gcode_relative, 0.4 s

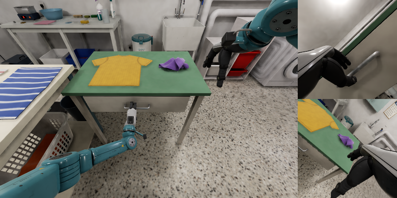R 522 -222 1068, 0 0 -100, 100 0 0, 96, tips 15 -12 123, 21 106 124, 4 106 125. L 642 91 730, 91 0 -42, -42 -1 -91, 36, tips 15 -22 124, 22 -74 126, 4 -72 125. Base. Head 0 46. Camera 180 0 1289, 70 0 -72, 0 -100 0

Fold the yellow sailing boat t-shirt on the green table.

T2 G91 G1 X-52.1 Y13.8 Z34.4 A0.8 B3.7 C-1.5 S34.6
T2 M100 (index) -0.6 1.4 0.0
